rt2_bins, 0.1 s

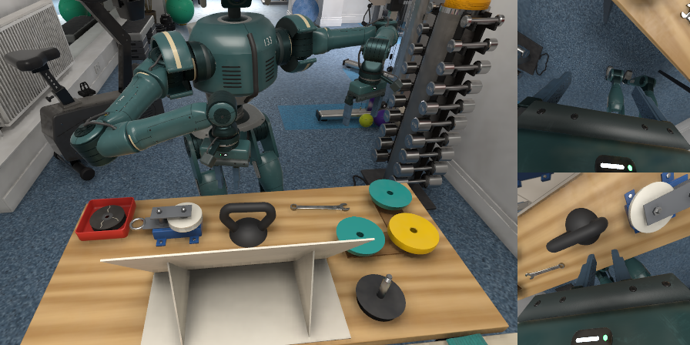R 385 -203 139, 1 0 -100, -58 -81 0, 29. L 328 290 169, 0 0 -100, 0 -100 0, 110. Base. Camera 935 -423 655, -68 38 -63, 49 87 0

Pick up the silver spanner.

0 133 145 128 127 128 156 188 127 130 127 128 128 128 0 128 128 128
